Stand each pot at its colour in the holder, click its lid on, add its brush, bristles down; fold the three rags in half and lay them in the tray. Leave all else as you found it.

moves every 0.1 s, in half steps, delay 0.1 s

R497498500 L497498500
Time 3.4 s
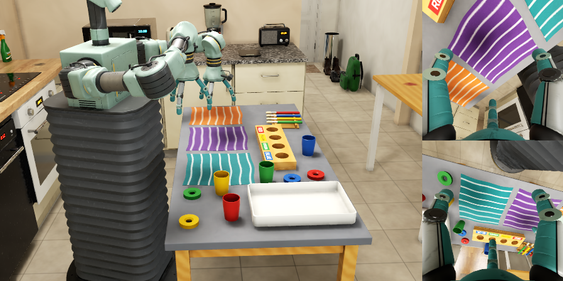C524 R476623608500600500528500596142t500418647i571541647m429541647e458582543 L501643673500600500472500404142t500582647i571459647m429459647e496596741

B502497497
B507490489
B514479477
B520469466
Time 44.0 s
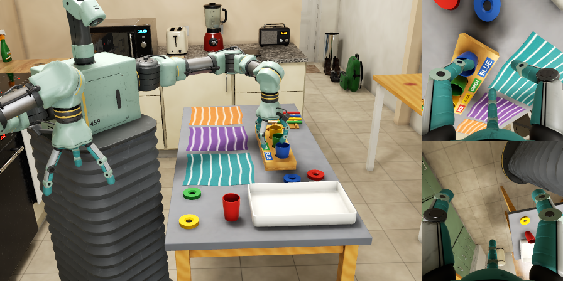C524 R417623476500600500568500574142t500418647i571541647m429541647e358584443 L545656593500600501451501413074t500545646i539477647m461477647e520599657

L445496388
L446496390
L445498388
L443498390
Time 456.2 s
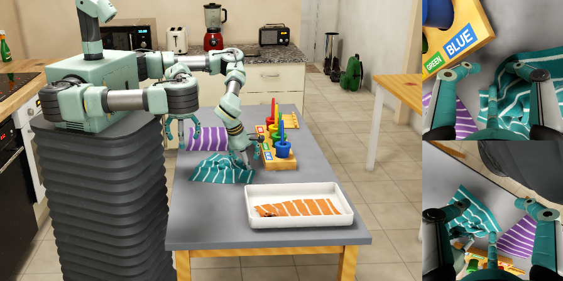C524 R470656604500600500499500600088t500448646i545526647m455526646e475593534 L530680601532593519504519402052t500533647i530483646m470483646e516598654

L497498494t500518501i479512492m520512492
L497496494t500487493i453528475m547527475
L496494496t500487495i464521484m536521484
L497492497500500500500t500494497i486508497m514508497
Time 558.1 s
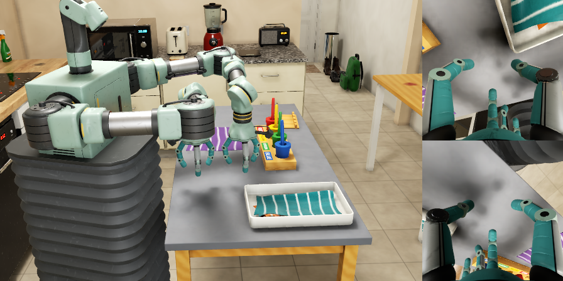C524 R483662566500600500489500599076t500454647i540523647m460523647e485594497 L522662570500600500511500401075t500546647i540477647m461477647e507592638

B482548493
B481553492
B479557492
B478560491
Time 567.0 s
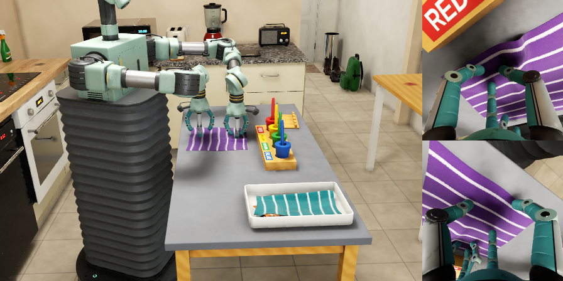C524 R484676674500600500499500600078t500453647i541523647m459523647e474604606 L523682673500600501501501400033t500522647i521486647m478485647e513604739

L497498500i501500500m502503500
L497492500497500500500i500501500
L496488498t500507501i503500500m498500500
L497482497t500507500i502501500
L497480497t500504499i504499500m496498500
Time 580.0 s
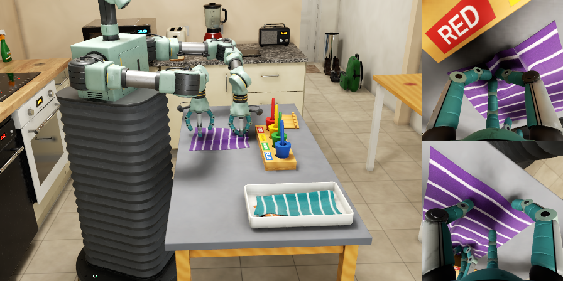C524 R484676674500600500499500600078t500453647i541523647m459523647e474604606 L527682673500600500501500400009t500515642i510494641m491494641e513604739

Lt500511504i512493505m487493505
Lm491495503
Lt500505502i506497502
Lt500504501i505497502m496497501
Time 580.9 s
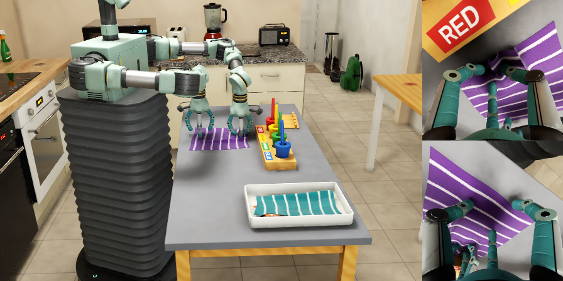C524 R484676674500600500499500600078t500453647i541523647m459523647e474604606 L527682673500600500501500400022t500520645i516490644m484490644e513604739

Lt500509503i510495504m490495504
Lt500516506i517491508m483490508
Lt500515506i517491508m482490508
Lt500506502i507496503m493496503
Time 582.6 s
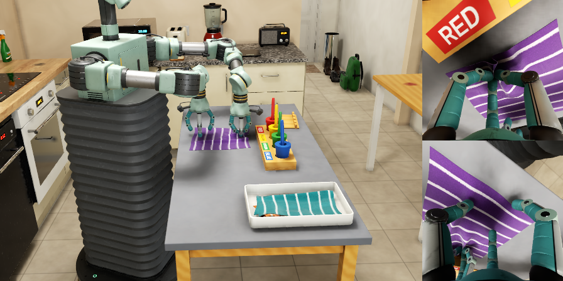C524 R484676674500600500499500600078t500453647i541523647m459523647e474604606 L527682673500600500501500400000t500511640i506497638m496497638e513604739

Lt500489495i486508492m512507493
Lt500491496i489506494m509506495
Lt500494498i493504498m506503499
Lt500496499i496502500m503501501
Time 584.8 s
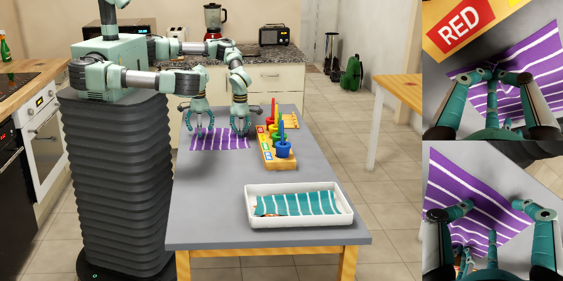C524 R484676674500600500499500600078t500453647i541523647m459523647e474604606 L527682673500600500501500400000t500509644i506496644m496496643e513603739

L496474498
L493470498
L493466498
L493464498
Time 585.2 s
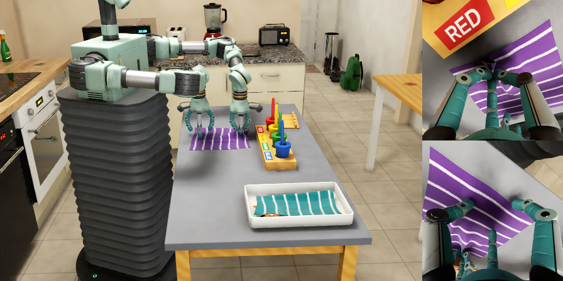C524 R484676674500600500499500600078t500453647i541523647m459523647e474604606 L527678673500600500501500400000t500509644i506496644m496496643e513601740

L493462498
L492462497
L490462498
L490462498
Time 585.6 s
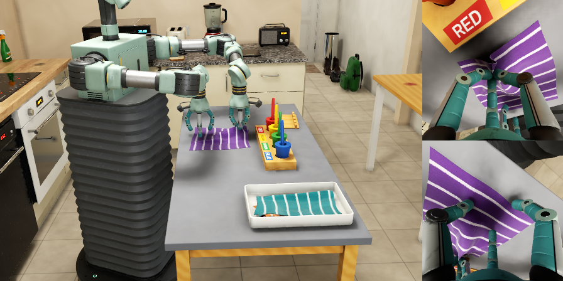C524 R484676674500600500499500600078t500453647i541523647m459523647e474604606 L526672673500600500501500400000t500509644i506496644m496496643e513597740

L493462498
L493466498
L493470498
L493480498
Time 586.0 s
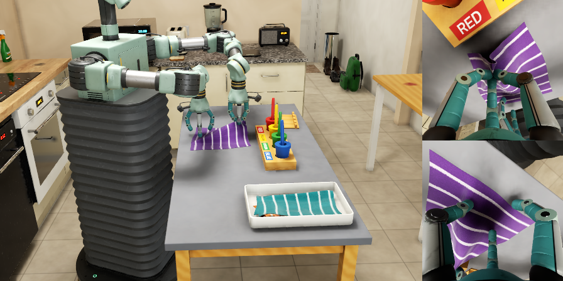C524 R484676674500600500499500600078t500453647i541523647m459523647e474604606 L525666673500600500501500400000t500509644i506496644m496496643e513594741

hold
hold
hold
hold
hold
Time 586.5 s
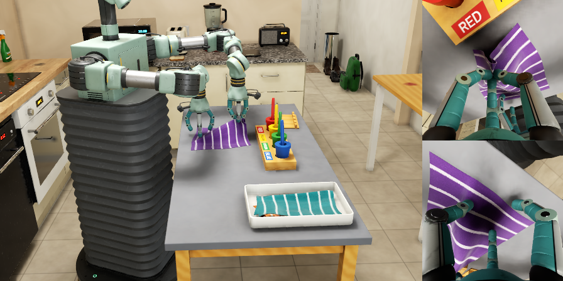C524 R484676674500600500499500600078t500453647i541523647m459523647e474604606 L525664672500600500501500400000t500509644i506496644m496496643e513593741

hold
L499498499
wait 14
Rt500499500
R506498500t500497500i503502500m497502500
R516500499
R525502501
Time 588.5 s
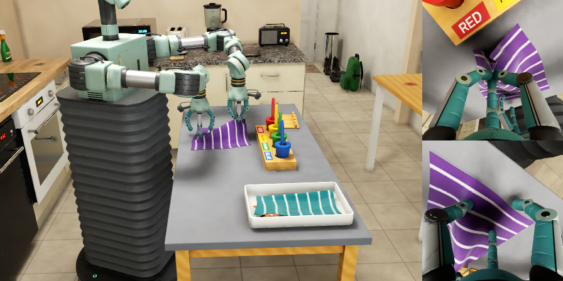C524 R485677674500600500499500600082t500451647i543525647m458525647e474604606 L525665672500600500501500400000t500509644i506496644m496496643e513594741

R528504501
R524508503
R518512502
R510516502
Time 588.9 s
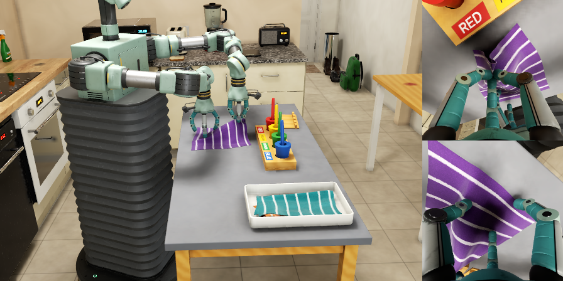C524 R490678675500600500499500600084t500450647i543525647m457525647e475605608 L525665672500600500501500400000t500509644i506496644m496496643e513594741

R506516503
R500516503
R497514503
hold
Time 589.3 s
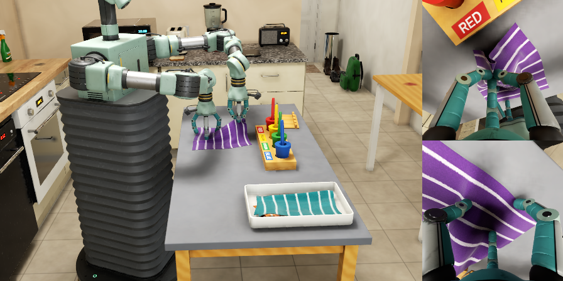C524 R491681675500600500499500600084t500450647i543525647m457525647e474607609 L525665672500600500501500400000t500509644i506496644m496496643e513594741

R497502500
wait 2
Rt500505500i494497500m506497500
R497498497t500515498i481489497m519489497
Rt500527494i467481490m533481490
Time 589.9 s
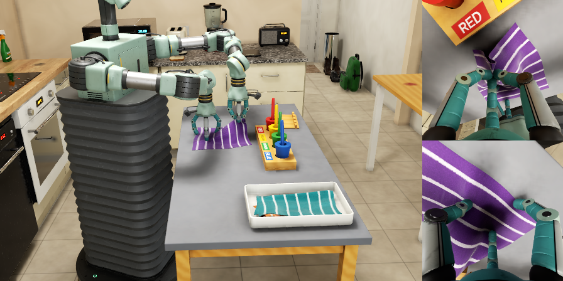C524 R491682675500600500499500600071t500457646i538522646m463521646e474607609 L525665672500600500501500400000t500509644i506496644m496496643e513594741

Rt500532489i462478483m537478483
R497498497t500522493i476486490m524486490
R497498497t500510498i492495498m509495498
Rt500497504i504503505m496503505
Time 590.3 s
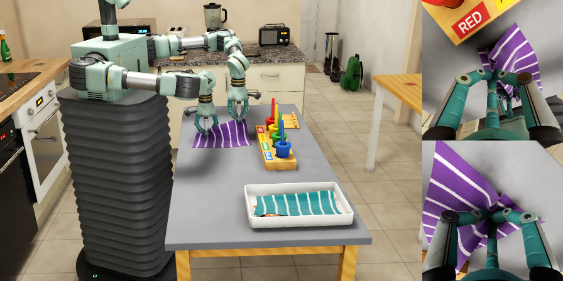C524 R491682675500600500499500600007t500484640i508504637m492504637e474607609 L525665672500600500501500400000t500509644i506496644m496496643e513594741

R497498497t500484506i517511508m483511508
Rt500476505i527516509m474516508
Rt500470505i509506505m491505505
Rt500479503i481489493m519489493
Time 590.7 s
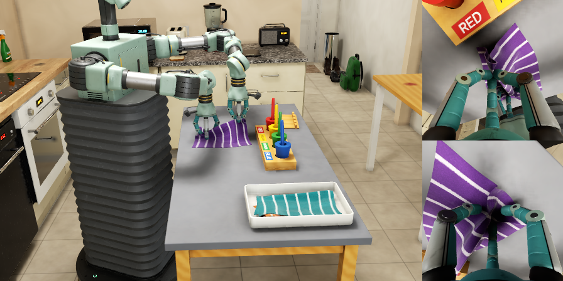C524 R491682675500600500499500600051t500462646i527515646m473516646e474607608 L525665672500600500501500400000t500509644i506496644m496496643e513594741

Rt500501500i463479479m537478479
Rt500515497i465480475m535480475
Rt500520494i476487483m524486483
Rt500517494i474491489m527491489
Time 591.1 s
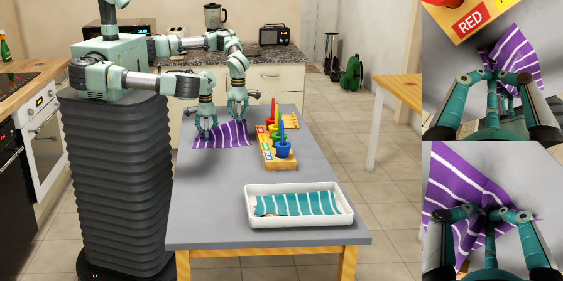C524 R491682675500600500499500600016t500470644i507494636m494495636e474607608 L525665672500600500501500400000t500509644i506496644m496496643e513594741

R497498497t500507497i476496493m524495493
Rt500499500i488503498m512503497
Rt500492503i511516505m486511504
Rt500488504i527525506m471520504
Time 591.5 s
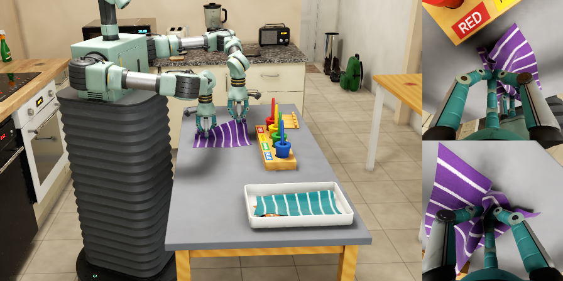C524 R491682675500600500499500600012t500472643i505495642m494499643e474607608 L525665672500600500501500400000t500509644i506496644m496496643e513594741

Ri528523505m473519503
Ri520515502m483515502
Ri512509501m492509501
Ri508507500
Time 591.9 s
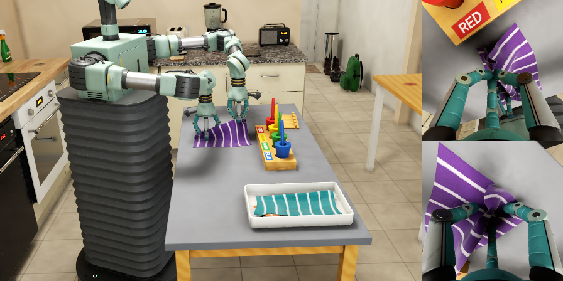C524 R491682675500600500499500600056t500463646i530517646m469517646e474607608 L525665672500600500501500400000t500509644i506496644m496496643e513594741

Ri502502500m500501500
Rt500505499i492496499m508496498
R497498497t500502500i499499501m501500500
Rt500508499i492495498m509495498
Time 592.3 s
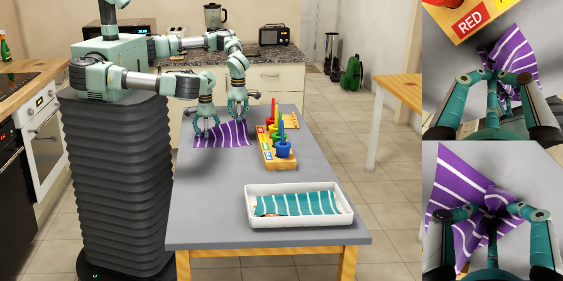C524 R490682675500600500499500600051t500465646i529517646m472516646e474607608 L525665672500600500501500400000t500509644i506496644m496496643e513594741

Rt500499501i501500501m499501501
Rt500503499i495497499m504497499
Rt500498501i502501501m496502501
Ri503501501
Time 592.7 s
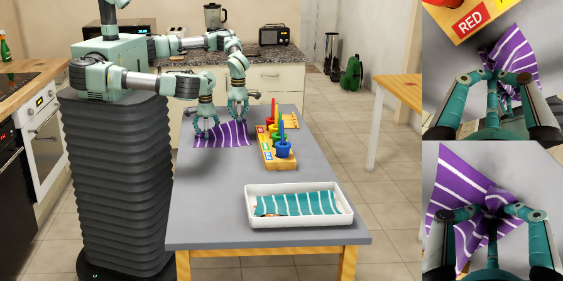C524 R491682674500600500499500600046t500468646i527516646m474515645e474607608 L525665672500600500501500400000t500509644i506496644m496496643e513594741

Ri504502501
hold
Ri503502501
hold
Rt500499500i503502501
hold
hold
hold
Ri503502501
hold
Ri504502501
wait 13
Ri504502502
hold
hold
Ri504502501
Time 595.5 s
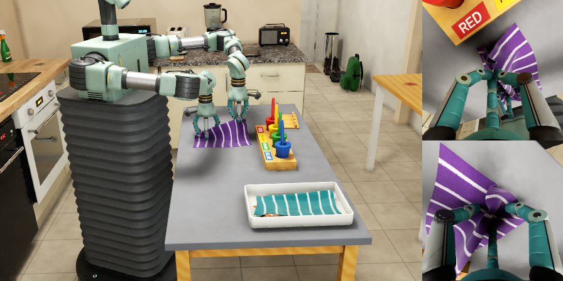C524 R491682674500600500499500600052t500466647i530517647m471517646e474607608 L525665672500600500501500400000t500509644i506496644m496496643e513594741

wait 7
Ri505502500
hold
hold
hold
Ri503502501
hold
Ri502502501
hold
Ri502501501
hold
Ri502501501
hold
hold
R496496498i501501501
R493494498t500502500i499500501m501499501
R487492498t500507498i492495498m508495498
R485494498t500503500i497498500m502499500
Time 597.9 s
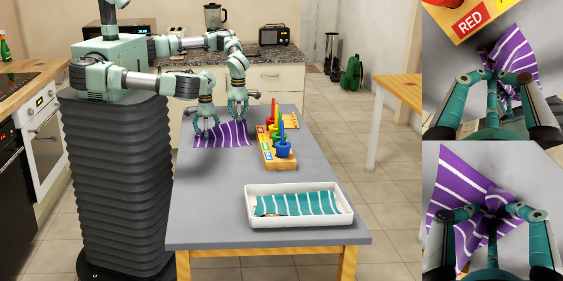C524 R490681674500600500499500600051t500467647i529517647m471516647e474607608 L525665672500600500501500400000t500509644i506496644m496496643e513594741

R483496496t500506498i491495497m508496497
R485500498t500513496i483490493m516491494
R489502497t500501500i497499499m502499500
R493502498t500508498i490494496m510494496
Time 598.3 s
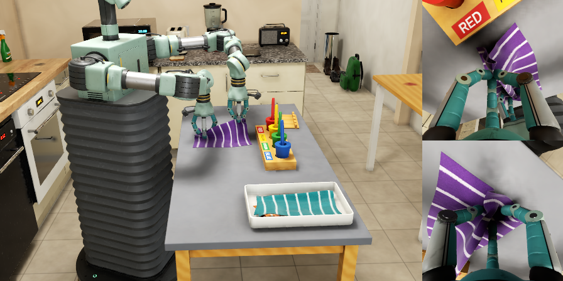C524 R488681674500600500499500600023t500478644i516509643m484509643e474607607 L525665672500600500501500400000t500509644i506496644m496496643e513594741

Rt500494503i509505504m491505504
Rm492504503
Rt500496503i507504504m493504504
Rm498501501
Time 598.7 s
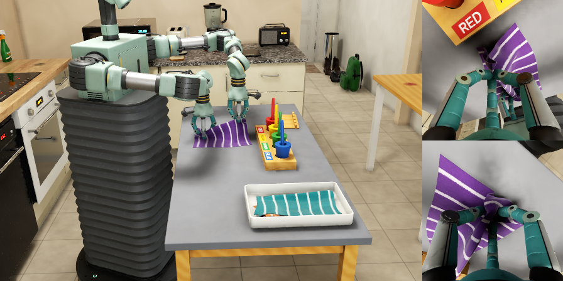C524 R488682674500600500499500600035t500473646i522512646m478513646e474607607 L525665672500600500501500400000t500509644i506496644m496496643e513594741

R497498497t500506498i494496498m506497498
Rt500518492i479488489m522488489
Rt500527485i468481478m533481478
R497498497t500525485i470483477m530482477
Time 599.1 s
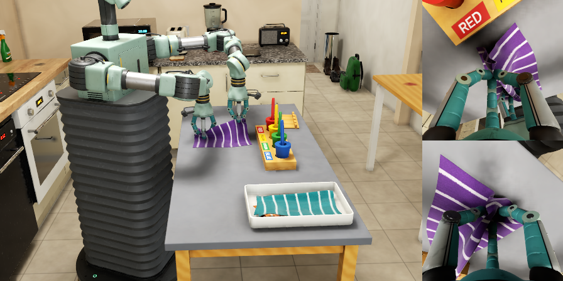C524 R488682674500600500499500600008t500486642i509505641m490506641e474607607 L525665672500600500501500400000t500509644i506496644m496496643e513594741

Rt500518490i478489484m522488484
R496496496t500517491i479490485m521489485
Rt500516491i480490486m520489486
Rt500514493i483492489m517491489
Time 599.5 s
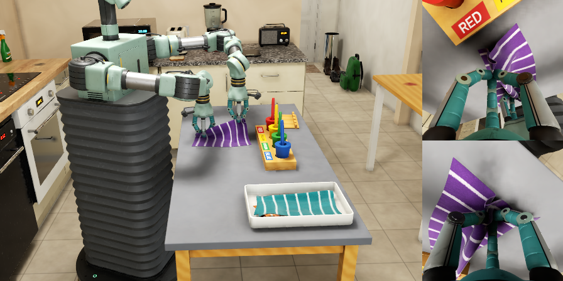C524 R488682673500600500499500600002t500489642i507503640m493504640e474607606 L525665672500600500501500400000t500509644i506496644m496496643e513594741

Rt500509496i489495494m511494494
Rt500504499i494498498m506497498
Rt500502500i497500500m503498500
Rt500500501i500501501m500500501
Rt500499501i501501502m499500502
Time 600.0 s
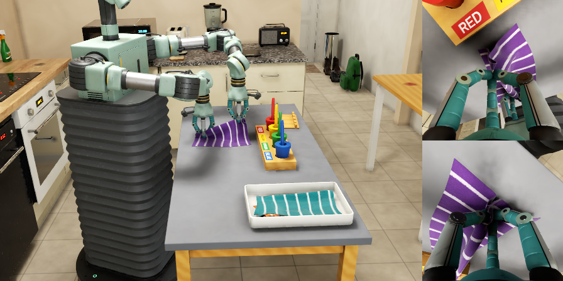C524 R488682673500600500499500600004t500488644i508504642m492505643e474607606 L525665672500600500501500400000t500509644i506496644m496496643e513594741

Rt500499501i502502502m498501502
Rt500499501i502502502
Rt500499501m498501501
Ri502501501
Rm498501501
Rt500499501
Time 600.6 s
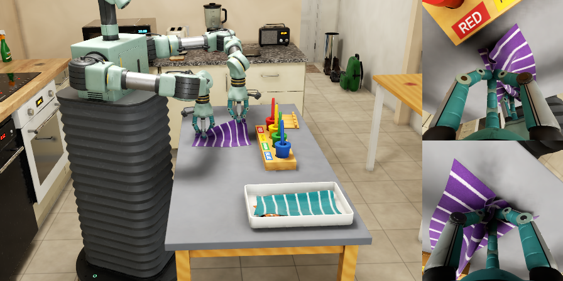C524 R488682673500600500499500600012t500485646i512507646m488507645e474607606 L525665672500600500501500400000t500510644i506496644m496496643e513594741

Ri501501501
Ri501501501
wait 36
Rt500504498i495497498m504497498
Rt500514493i483490490m516491490
Rt500523486i473484478m527484479
Rt500526482i470483472m531483472
hold
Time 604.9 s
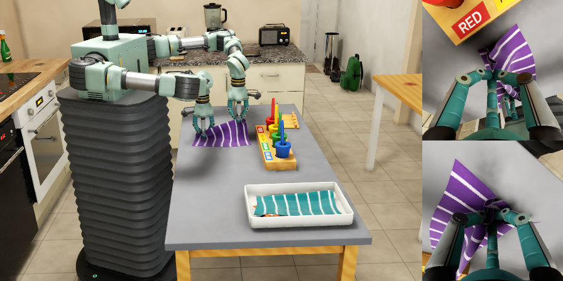C524 R488682673500600500499500600003t500490644i507504644m492504643e474607606 L525665672500600500501500400000t500510644i506496644m496496643e513594741

Rm530483473
hold
hold
hold
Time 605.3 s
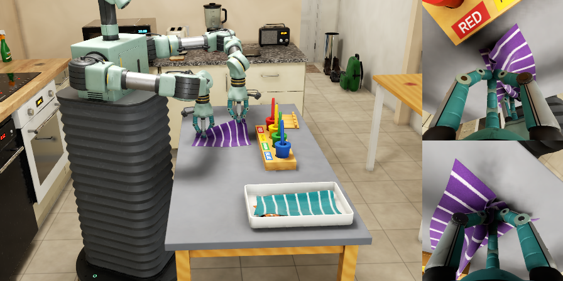C524 R488682673500600500499500600001t500490644i506504643m493505643e474607606 L525665672500600500501500400000t500510644i506496644m496496643e513594741

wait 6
R496488498 L499494499
R496478498 L499490499
R494464497 L499486499
R493456498 L499484499
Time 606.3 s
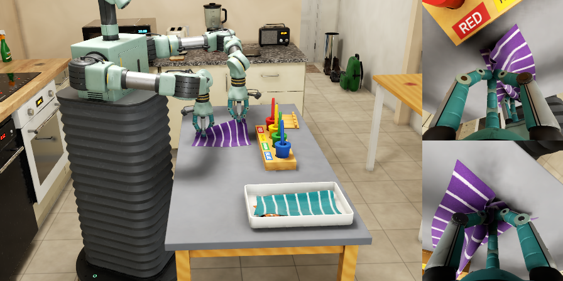C524 R487679673500600500499500600001t500490644i506504643m493505643e474605606 L525664672500600500501500400000t500510644i506496644m496496643e513593741

R493452498 L500484500
R493450498 L500484500
R493450498 L500484500
R493448498m529482473 L500482500
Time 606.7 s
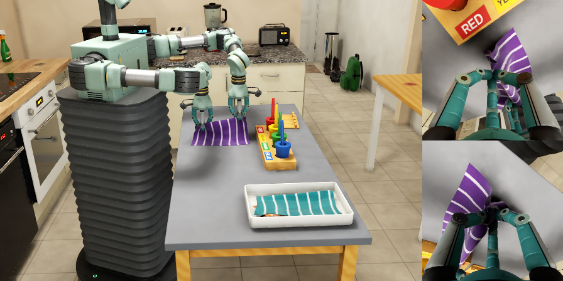C524 R487671673500600500499500600001t500490644i506504643m493505643e475600605 L526661672500600500501500400000t500510644i506496644m496496643e513592741

R493446498 L500474500
R493444498 L500466500
R493440498 L500458500
R494440497 L501456499
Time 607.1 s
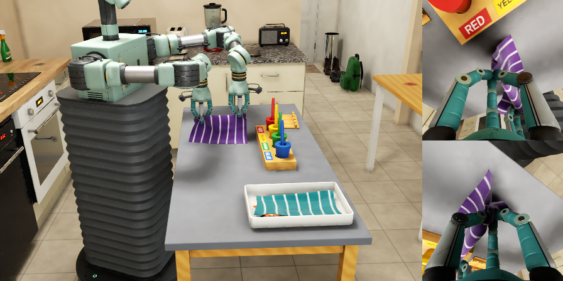C524 R486662673500600500499500600001t500490644i506504643m493505643e474594604 L526657673500600500501500400000t500510644i506496644m496496643e512589741

R493438498 L501456499
R493438498 L501456499
R492438497 L501456499
R493440498 L503456500
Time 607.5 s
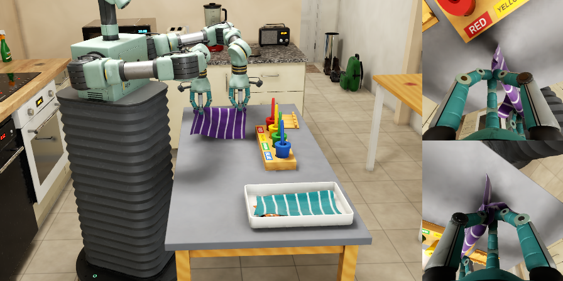C524 R486652673500600500499500600001t500490644i506504643m493505644e474587604 L527650673500600500501500400000t500510644i506496644m496496643e512585741

R493448498 L501462499
R493460498m530482472 L501470499
R494474497 L500482497
hold
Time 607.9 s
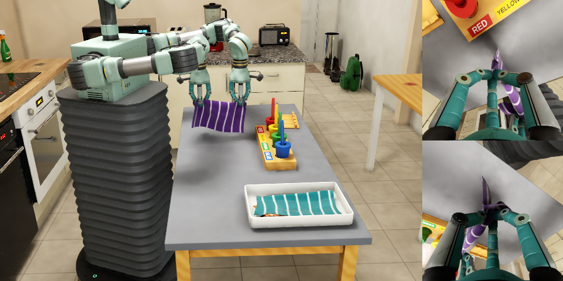C524 R485645673500600500499500600001t500490644i506504643m493505644e473582603 L527645673500600500501500400000t500510644i506496644m496496643e511582741

hold
hold
L500498500
hold
